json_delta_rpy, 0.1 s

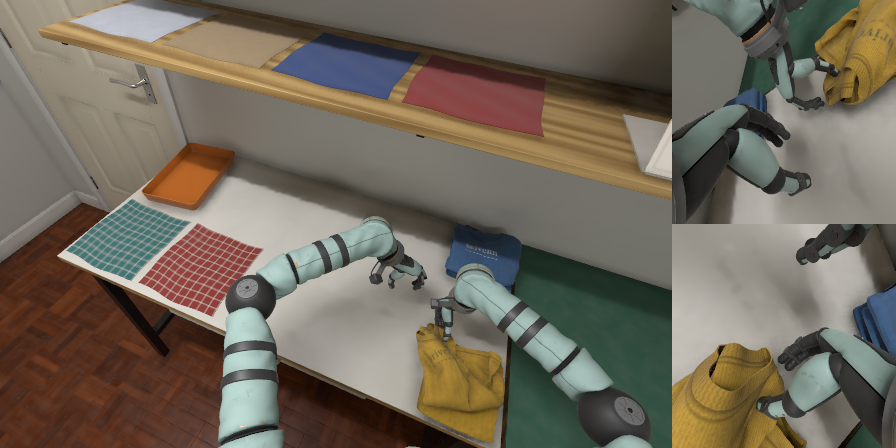R 588 16 847, -48 -15 -87, 82 26 -50, 46, tips 13 10 104, 18 69 105, 4 69 105. L 633 139 907, 0 0 -100, -40 92 0, 46, tips 12 -10 104, 18 -68 105, 3 -68 105. Base. Camera 119 157 1641, 64 22 -74, 37 -93 5

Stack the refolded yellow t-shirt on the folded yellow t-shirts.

{"right": {"position": {"x": -1.1, "y": -0.1, "z": 0.5}, "grip": 0.46, "thumb": {"thumb_x": -0.9, "thumb_y": 1.6, "thumb_z": 0.0}, "index": {"index_x": 0.0, "index_y": -2.5, "index_z": 0.0}, "middle": {"middle_x": 0.0, "middle_y": -2.5, "middle_z": 0.1}}, "left": {"position": {"x": 0.4, "y": 0.1, "z": 0.5}}}
